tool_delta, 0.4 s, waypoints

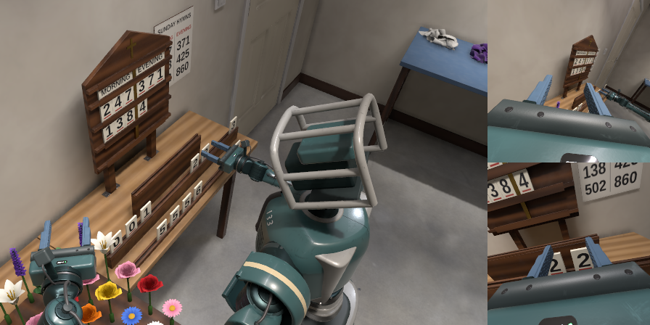R 13 1064 1199, -88 0 47, 47 0 88, 62. L -267 734 545, -23 3 97, 97 0 23, 62. Base. Camera 1212, 9 68 73, 99 -13 0

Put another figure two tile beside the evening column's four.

R456521490499500500500 L500500500 B500500500
